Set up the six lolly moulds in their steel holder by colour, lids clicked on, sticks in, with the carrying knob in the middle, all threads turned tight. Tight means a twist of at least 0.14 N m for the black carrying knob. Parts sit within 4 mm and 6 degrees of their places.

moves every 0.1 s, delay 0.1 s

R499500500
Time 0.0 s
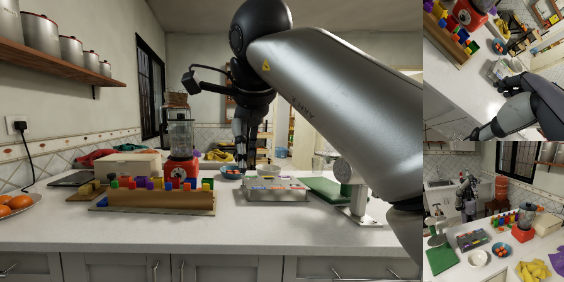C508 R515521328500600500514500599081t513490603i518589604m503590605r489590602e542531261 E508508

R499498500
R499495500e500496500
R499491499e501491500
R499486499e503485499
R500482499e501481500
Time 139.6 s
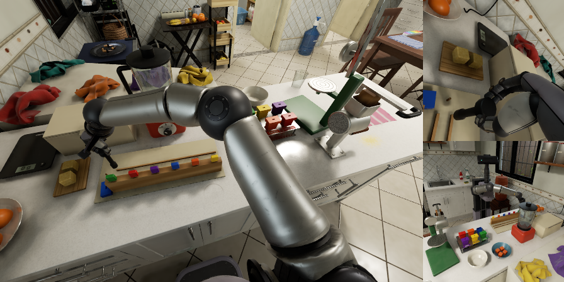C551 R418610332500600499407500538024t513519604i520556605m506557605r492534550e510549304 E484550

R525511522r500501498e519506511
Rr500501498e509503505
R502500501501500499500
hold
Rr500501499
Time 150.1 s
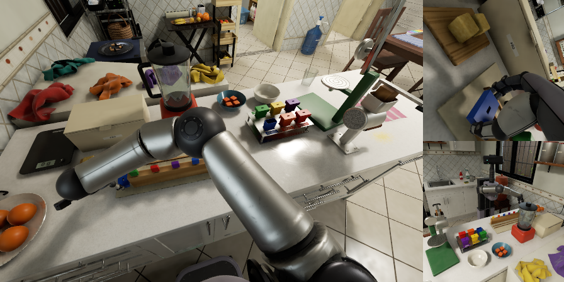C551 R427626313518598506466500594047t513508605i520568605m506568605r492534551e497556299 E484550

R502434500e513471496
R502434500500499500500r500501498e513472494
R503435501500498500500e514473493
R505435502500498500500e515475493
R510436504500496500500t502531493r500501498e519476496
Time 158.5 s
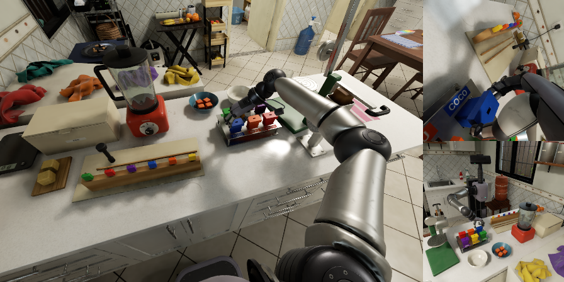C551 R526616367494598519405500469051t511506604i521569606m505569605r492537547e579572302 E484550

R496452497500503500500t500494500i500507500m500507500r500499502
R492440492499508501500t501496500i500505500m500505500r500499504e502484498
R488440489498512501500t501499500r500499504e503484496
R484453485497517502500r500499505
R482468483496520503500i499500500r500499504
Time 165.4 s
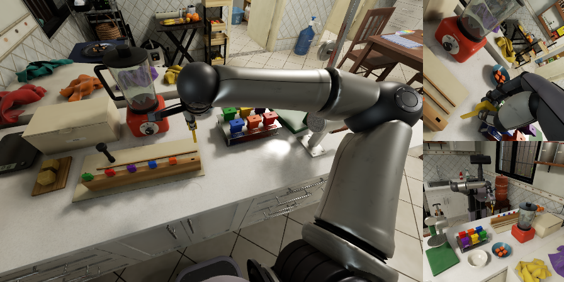C551 R490580336500600500477500597007t512528604i520546606m506548605r492534549e570546301 E484550

R540491548
R541497550
R541498550500499499500
R541498549500498499500
R541498549
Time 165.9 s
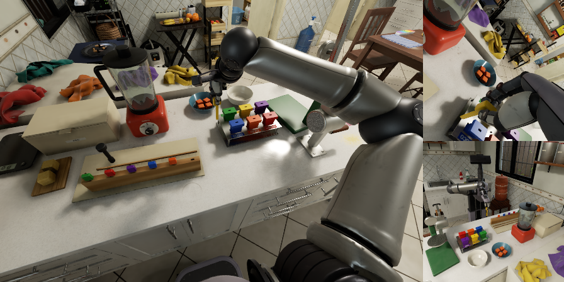C551 R507578356500600499475501597007t512528604i520546606m506548605r492535547e577551298 E484550

R542498549501498500500e503511502
R542498550
R542497550501499500500
R540498549501499500500t503518494r500501499
R538505546501498499500
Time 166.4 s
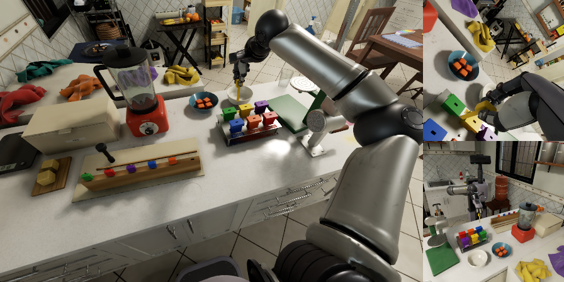C551 R526577379500600499472501596007t512528604i520546606m506548605r492535547e577554299 E484550

R535511541
R524510527
R511505512
hold
hold
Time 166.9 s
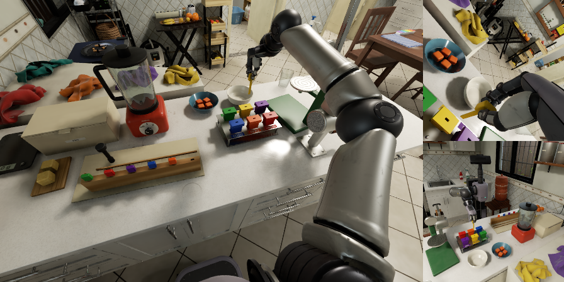C551 R538581392501600499471501596007t513528604i520546606m506548605r492536547e571555303 E484550

hold
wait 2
R499498499
hold
Rt504518493
hold
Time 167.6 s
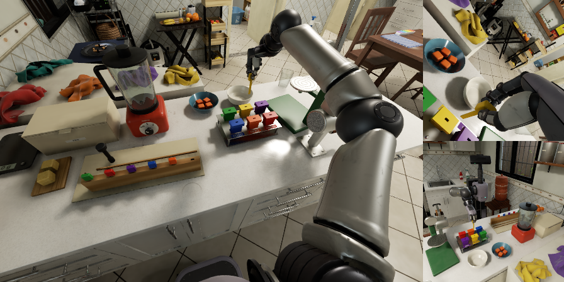C551 R538581393501600500471500596007t513528604i520546606m506548605r492536546e572555304 E484550

hold
R498507498500503500500
R496516497500506500500e506508499
R496528497e508514500
R497534498e509515499
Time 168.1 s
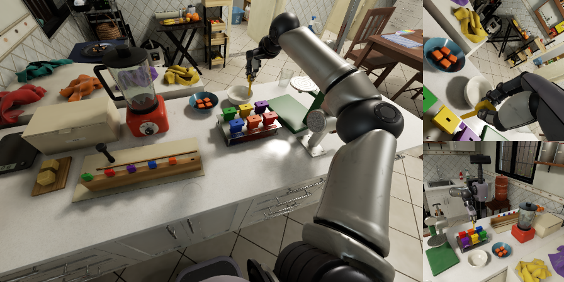C551 R537583392501600500474501597007t514528604i520547606m506548605r492536546e572556303 E484550

R499531499
R499522499
R499514499
R499509499
R499505499
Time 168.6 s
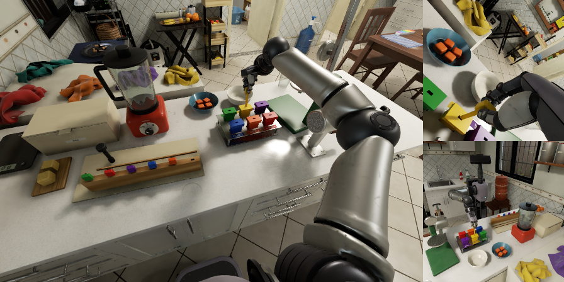C551 R537595392501600500476501597007t514528604i520547606m506548605r492536546e575561303 E484550

hold
hold
hold
R501510499500502503500t502518493
R503521499499503505500
R504531499499502505500
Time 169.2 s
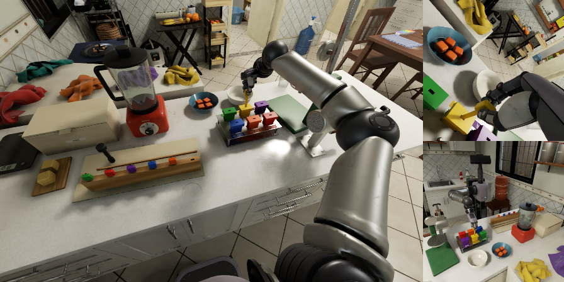C551 R537599392499600499477500597007t514528604i520547606m506548605r492536546e576563303 E484550

R502532499500501503500
R500527499
R499519499
R499509499
hold
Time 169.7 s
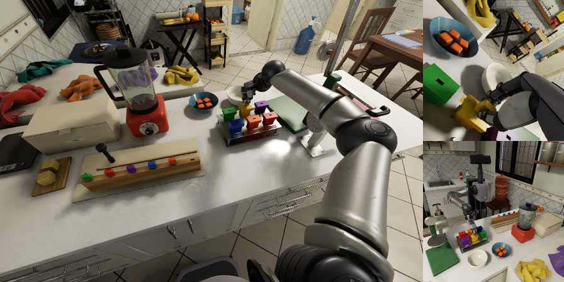C551 R537611392495600499479500598007t514528604i520547606m506548605r492536546e577566302 E484550

hold
hold
R499497499t501514495i498492496m499494497
R499496499t500505499i500497499m500498499
R499494499t500499500i500501500m500501500
R499490498t500498500i500502500m500502500
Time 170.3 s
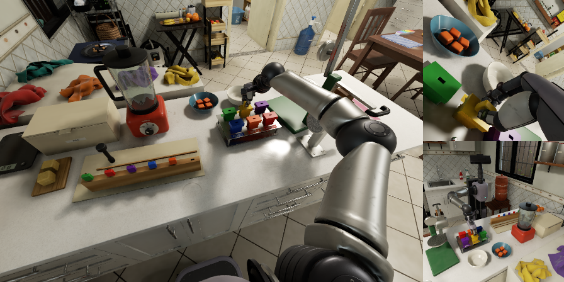C551 R538611392495600499479500598007t513528604i520547606m506548605r492536546e578567302 E484550

R498472497t500497500i500503500m500503500e500495499
R495453495t500496500i500504500m500504500
R488442488t500491500i499512500m500510500r500499504
R479443479500500499500t500494500i499510499
R468455469t500497500r500500505
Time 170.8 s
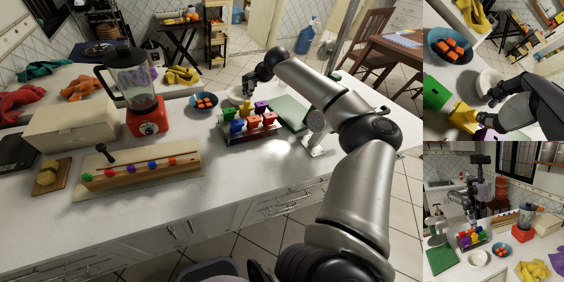C551 R535595390495600499479500598022t513520604i520555606m506555605r492536548e577560301 E484550

R461469462i500502499r500499505
R456485457500500499500e503491495
R454496455r500499503e502496497
R453505454500499499500r500499502e500498499
R453509454e496497502
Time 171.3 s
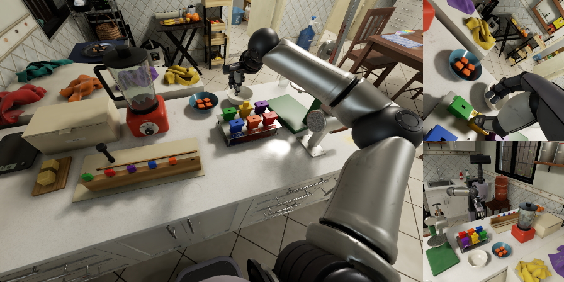C551 R519585375497600500479500598028t513519604i520559605m506560605r492534554e578556300 E484550

R453511454500499499500
R453512454
R453512454500500499500
R453512455e478492511
R453512455e473492512
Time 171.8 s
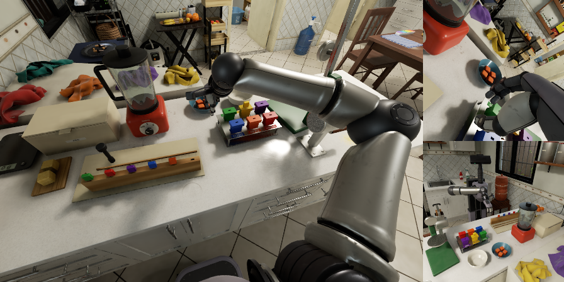C551 R498590354498600500478499598028t513519604i520559605m506560605r492534555e574553301 E484550

R454513455499500499500e469492513
R454515455e464491513
R455518456500500499500e460492513
R459527460e460497512
R465532465e462503511
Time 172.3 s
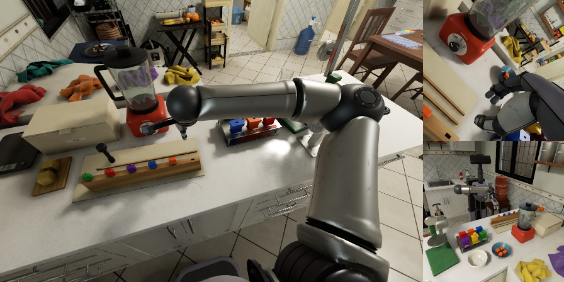C551 R478597334500600500478500598028t513519604i520559605m506560605r492534555e559549307 E484550

R478525478
R489513489500499500500
hold
hold
R500499499
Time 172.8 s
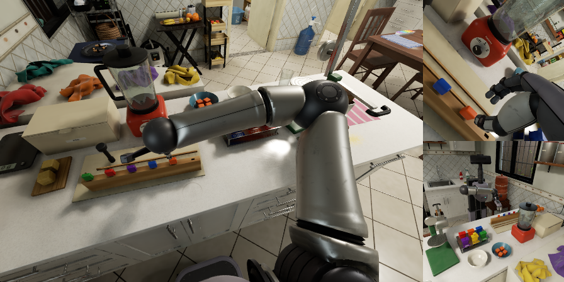C551 R469605325500600500478500597028t513519604i520559605m506560605r492534555e549550310 E484550

R500502499
R500517500
R500533500
R500535500
R499526500e497514505
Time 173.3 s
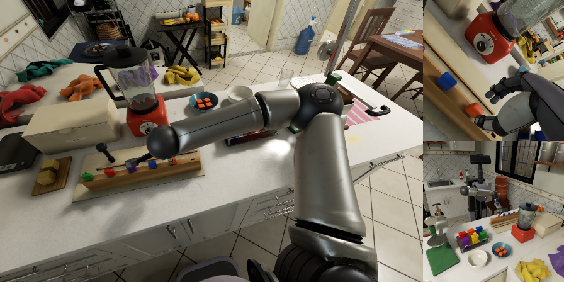C551 R469613326500600500477500597028t513519604i520559605m506560605r492534555e549552311 E484550

R500514499
hold
R500501499
hold
hold
Rt500505500i500496500m500494500
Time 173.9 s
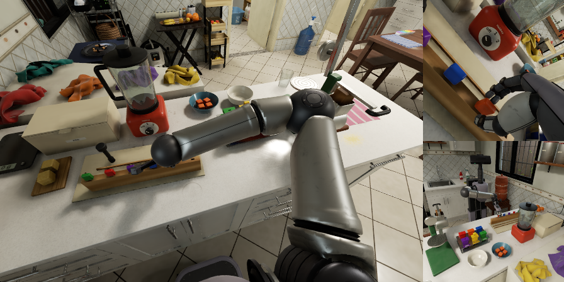C551 R469618326500600500477500597028t513519604i520559605m506560605r492534555e548556312 E484550

hold
Ri500496500
Rt499504500i500496500m500494500
Rt499504500i500496500m500494500
Ri500496500m500494500
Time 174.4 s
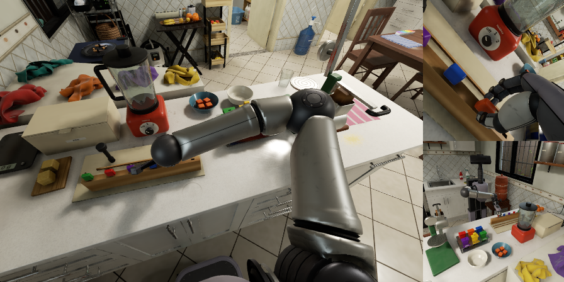C551 R469618326500600500477500597016t513525604i520554605m506552606r492534555e548556312 E484550

Rt500504500i500496500m500494499
Rt500505500i500496500
Rt501500500i500496500m499499499
Rt500500499i500495500
Rt501508498i500498499m499495498
